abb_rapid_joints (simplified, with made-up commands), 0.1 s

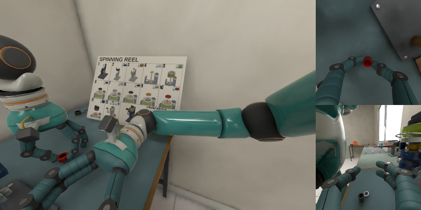R joints 26 34 -36 94 129 -73 -2, 290 -7 94, -38 93 0, 93 38 0, 34, tips 0 -27 145, 12 25 147, -12 25 146. L joints 104 17 -112 65 -64 57 136, 495 -27 32, -1 -1 -100, 23 97 -2, 31, tips 0 16 146, 12 -17 147, -12 -48 147. Torso joints 486. Base. Head -46 26. Camera 172 -66 272, 63 -65 -43, -72 -70 0
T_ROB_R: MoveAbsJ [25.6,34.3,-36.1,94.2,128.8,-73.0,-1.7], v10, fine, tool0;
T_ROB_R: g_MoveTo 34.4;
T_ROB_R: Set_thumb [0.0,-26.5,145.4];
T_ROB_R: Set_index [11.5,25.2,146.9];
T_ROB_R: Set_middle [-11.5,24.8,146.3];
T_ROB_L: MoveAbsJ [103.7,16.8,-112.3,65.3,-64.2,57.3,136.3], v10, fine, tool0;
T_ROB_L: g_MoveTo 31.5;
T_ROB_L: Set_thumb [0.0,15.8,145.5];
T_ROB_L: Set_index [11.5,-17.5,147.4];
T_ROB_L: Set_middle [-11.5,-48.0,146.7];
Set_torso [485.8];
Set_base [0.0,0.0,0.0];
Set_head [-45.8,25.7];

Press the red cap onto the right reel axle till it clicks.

T_ROB_R: g_MoveTo 34.3;
T_ROB_R: Set_thumb [0.0,-26.8,145.5];
T_ROB_R: Set_index [11.5,25.1,147.1];
T_ROB_R: Set_middle [-11.5,24.7,147.1];
T_ROB_L: MoveAbsJ [104.6,17.4,-111.9,66.0,-63.9,58.0,136.4], v60, fine, tool0;
T_ROB_L: g_MoveTo 16.6;
T_ROB_L: Set_thumb [0.0,8.7,143.0];
T_ROB_L: Set_index [11.5,-8.3,144.4];
T_ROB_L: Set_middle [-11.5,-47.9,146.8];
Set_base [0.1,0.0,0.0];
